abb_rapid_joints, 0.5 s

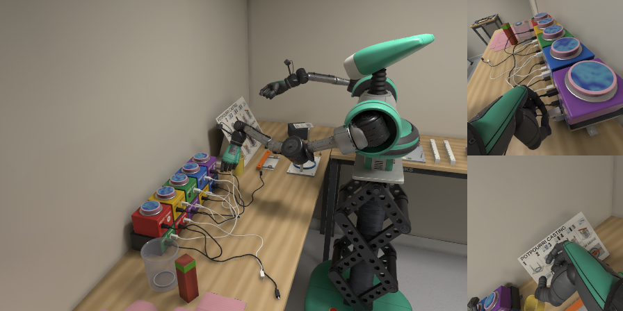R joints 61 78 -48 120 59 -49 115, 551 -243 362, 51 72 -47, 76 -63 -16, 16, tips 17 25 107, 17 69 108, 7 44 74, -10 40 66, -21 39 60. L joints 64 0 -50 47 9 -100 134, 642 116 101, 36 -11 -93, 11 -98 16, 0, tips 16 -37 107, 19 -52 108, 7 -46 62, -10 -43 56, -22 -42 51. Torso joints 345. Base. Camera 49 1494 895, 33 -84 -43, -94 -35 -4
T_ROB_R: MoveAbsJ [60.8,77.6,-47.5,119.5,58.6,-49.0,115.4], vmax, fine, tool0;
T_ROB_R: g_MoveTo 16.0;
T_ROB_R: Set_thumb [17.4,25.3,106.6];
T_ROB_R: Set_index [17.2,68.5,107.8];
T_ROB_R: Set_middle [6.6,44.0,74.3];
T_ROB_R: Set_ring [-9.9,40.2,66.1];
T_ROB_R: Set_little [-21.4,39.3,59.9];
T_ROB_L: MoveAbsJ [63.7,0.2,-50.0,47.0,9.4,-100.0,134.1], vmax, fine, tool0;
T_ROB_L: g_MoveTo 0.0;
T_ROB_L: Set_thumb [15.8,-37.0,107.1];
T_ROB_L: Set_index [19.0,-52.0,108.3];
T_ROB_L: Set_middle [6.8,-45.6,62.5];
T_ROB_L: Set_ring [-10.2,-43.2,55.9];
T_ROB_L: Set_little [-22.4,-41.6,50.6];
Set_torso [345.1];
Set_base [0.0,0.0,0.0];

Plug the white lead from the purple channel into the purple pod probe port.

T_ROB_R: MoveAbsJ [60.8,77.5,-47.6,119.4,58.5,-49.1,115.4], vmax, fine, tool0;
T_ROB_R: g_MoveTo 16.1;
T_ROB_R: Set_thumb [17.4,25.1,106.6];
T_ROB_R: Set_middle [6.6,44.0,74.4];
T_ROB_R: Set_ring [-9.9,40.2,66.2];
T_ROB_R: Set_little [-21.2,39.3,60.0];
T_ROB_L: MoveAbsJ [64.6,-0.3,-49.8,45.5,9.3,-99.4,133.7], vmax, fine, tool0;
T_ROB_L: Set_thumb [19.0,-52.2,98.8];
T_ROB_L: Set_index [22.1,-38.6,99.4];
T_ROB_L: Set_middle [6.8,-45.1,63.0];
T_ROB_L: Set_ring [-10.6,-42.4,55.8];
T_ROB_L: Set_little [-22.1,-41.6,50.5];
